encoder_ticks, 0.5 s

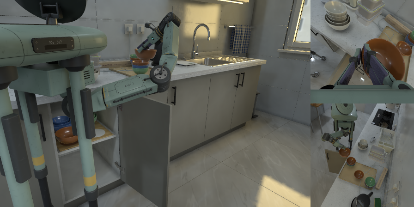R joints 54 99 -47 71 -47 103 -58, 722 -27 1026, 4 78 -63, 97 11 20, 7. Torso joints 433. Base. Camera -392 -631 1150, 86 39 -34, 42 -91 2
2663,3179,1516,2857,1513,3222,1386,7,433,0,0,2048

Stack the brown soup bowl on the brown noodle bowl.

2804,3074,1525,3122,1614,3228,1380,0,436,0,0,2048
